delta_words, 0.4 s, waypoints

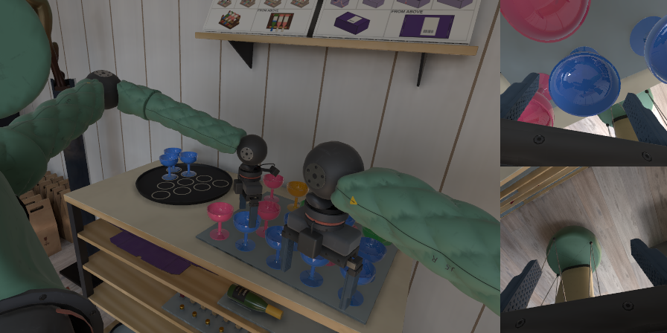R 134 376 428, 0 100 0, 72 0 -69, 110. L 21 487 836, -1 100 0, 26 0 -96, 104. Base. Camera 611, 2 37 93, 100 -6 0

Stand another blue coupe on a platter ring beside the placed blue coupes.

R right 0 tipaway 0 L down 24 tipaway 0 close 8 B500500500
